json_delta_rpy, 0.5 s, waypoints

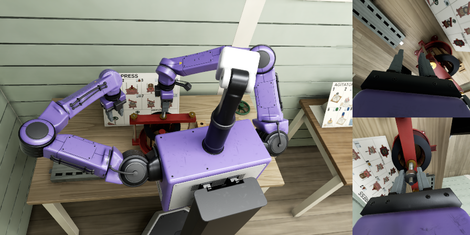R 400 54 339, 0 0 -100, -99 14 0, 31. L 421 269 300, -1 0 -100, 44 -90 0, 41. Base. Camera -317 287 1198, 58 -24 -78, -27 -96 9

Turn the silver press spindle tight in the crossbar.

{"right": {"position": {"x": -0.6, "y": 1.1, "z": 0.8}, "rotation": {"roll": 0.0, "pitch": 0.0, "yaw": -25.2}, "grip": 0.24}, "left": {"position": {"x": -0.4, "y": 0.5, "z": 0.1}}}
